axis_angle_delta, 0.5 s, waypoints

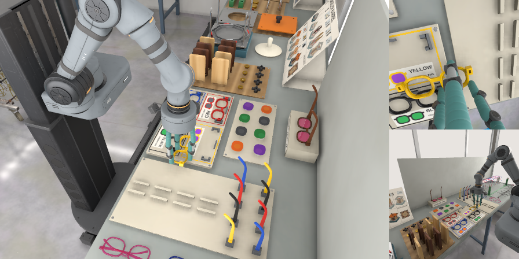R 443 -113 46, -1 -4 -100, 52 -85 3, 55. Camera 657 -666 768, -20 67 -72, 96 28 0

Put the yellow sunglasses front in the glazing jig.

position: 6.0 6.6 -0.8; rotation: 0.89 -0.31 -0.33 2.5; gripper: 5.1
